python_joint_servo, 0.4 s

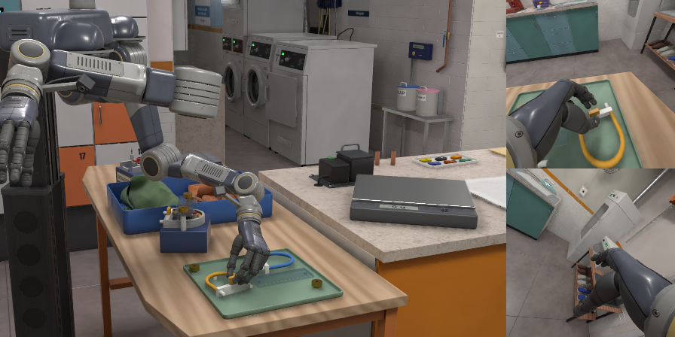R joints 37 90 76 123 -43 -86 -75, 83 -629 424, 0 -34 -94, 14 -93 34, 96, tips 15 -12 123, 21 106 124, 4 106 125, -13 107 122, -28 104 102. L joints -23 25 -12 57 49 -60 -28, 402 -154 48, -41 -28 -87, -56 83 0, 23, tips 15 -28 125, 24 -66 126, 6 -66 125, -10 -40 66, -21 -39 60. Torso joints 706. Base. Camera 451 -1596 699, 0 97 -26, 100 1 1
right.servo_j([0.639, 1.574, 1.318, 2.147, -0.758, -1.493, -1.318])
right.gripper.move(0.096)
right.move_thumb(0.015, -0.012, 0.123)
right.move_index(0.021, 0.106, 0.124)
right.move_middle(0.004, 0.106, 0.125)
right.move_ring(-0.013, 0.107, 0.122)
right.move_little(-0.028, 0.104, 0.102)
left.servo_j([-0.397, 0.435, -0.214, 0.993, 0.855, -1.045, -0.486])
left.gripper.move(0.023)
left.move_thumb(0.015, -0.028, 0.125)
left.move_index(0.024, -0.066, 0.126)
left.move_middle(0.006, -0.066, 0.125)
left.move_ring(-0.010, -0.040, 0.066)
left.move_little(-0.021, -0.039, 0.060)
torso.move(0.706)
base.move(0.000, 0.000, 0.000)

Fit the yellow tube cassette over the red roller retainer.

left.servo_j([-0.398, 0.436, -0.213, 0.980, 0.860, -1.035, -0.497])
left.gripper.move(0.013)
left.move_thumb(0.015, -0.034, 0.125)
left.move_index(0.024, -0.060, 0.126)
left.move_middle(0.006, -0.061, 0.125)
left.move_ring(-0.010, -0.041, 0.065)
